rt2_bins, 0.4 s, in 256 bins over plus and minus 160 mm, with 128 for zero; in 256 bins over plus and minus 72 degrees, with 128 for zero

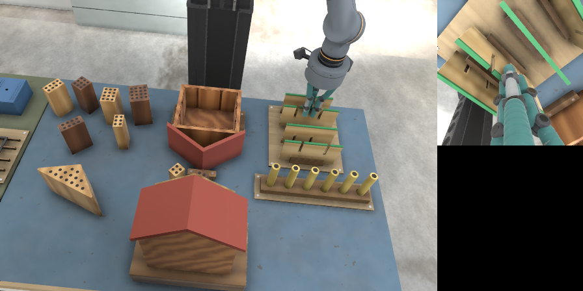R 475 301 896, 0 0 -100, 100 -1 0, 11. Base. Camera 1178 40 1666, -58 0 -81, -8 100 6

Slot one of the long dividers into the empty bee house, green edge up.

0 137 87 189 128 128 128 255 128 128 128
